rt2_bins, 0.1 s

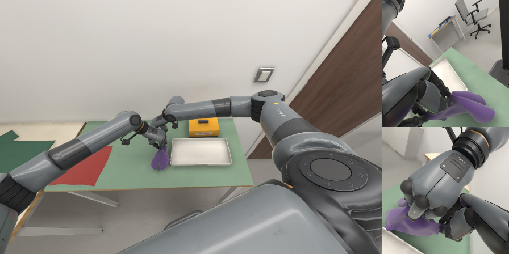R 576 -24 158, 0 -1 -100, 34 94 -1, 0, tips 17 35 123, 24 50 125, 6 46 123, -14 43 56. L 495 -4 159, 0 1 -100, 35 94 1, 0, tips 17 -33 124, 24 -48 124, 6 -47 125, -14 -42 56. Base. Camera 121 -28 738, 59 -23 -78, -36 -93 0

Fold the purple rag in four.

0 128 128 128 128 128 128 255 128 128 128 128 128 128 128 128 128 128 128 128 128 127 128 128 128 128 254 128 128 128 128 128 128 128 128 128 128 128 128 128 128 128
